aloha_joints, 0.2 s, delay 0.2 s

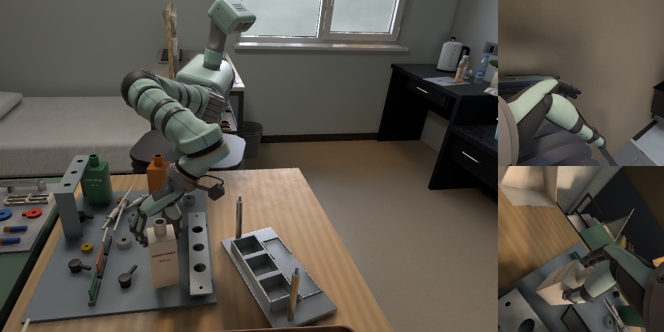R joints 81 136 -94 79 -136 117 -107, 107 -762 1013, 0 0 -100, -90 -44 0, 47, tips 13 7 105, 17 66 105, 3 66 105. L joints -49 7 -2 104 106 -32 59, 145 240 595, 82 -57 -10, -7 -26 96, 81, tips 13 10 103, 18 -89 104, 3 -90 105. Torso joints 180. Base. Camera 310 -1288 1469, -6 88 -47, 99 9 4
[-0.860, 0.123, -0.029, 1.819, 1.856, -0.565, 1.027, 1.00, 0.013, 0.010, 0.103, 0.018, -0.089, 0.104, 0.003, -0.090, 0.105, 1.408, 2.381, -1.644, 1.385, -2.368, 2.045, -1.869, 0.58, 0.013, 0.007, 0.105, 0.017, 0.066, 0.105, 0.003, 0.066, 0.105, 0.180, 0.000, 0.000, 0.000]

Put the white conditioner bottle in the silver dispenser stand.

[-0.860, 0.123, -0.029, 1.819, 1.855, -0.565, 1.027, 1.00, 0.013, 0.010, 0.103, 0.018, -0.089, 0.104, 0.003, -0.090, 0.105, 1.394, 2.438, -1.513, 1.446, -2.410, 2.028, -2.059, 0.40, 0.014, 0.027, 0.102, 0.017, 0.053, 0.103, 0.004, 0.058, 0.104, 0.180, 0.000, 0.000, 0.000]
